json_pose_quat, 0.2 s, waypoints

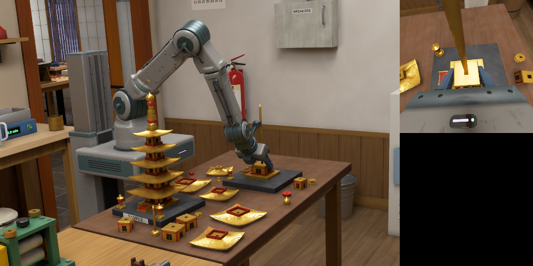R 449 241 64, 2 70 -71, 100 -2 0, 55. Base. Camera 1373 -1442 631, -56 80 -22, 82 57 -6
{"arm": {"position": [0.449, 0.241, 0.064], "rotation": [0.266, -0.661, -0.647, -0.273], "gripper": 0.055}, "base": [0.000, 0.000, 0.000]}

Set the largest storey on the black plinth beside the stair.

{"arm": {"position": [0.447, 0.241, 0.062], "rotation": [0.264, -0.662, -0.647, -0.269], "gripper": 0.045}}
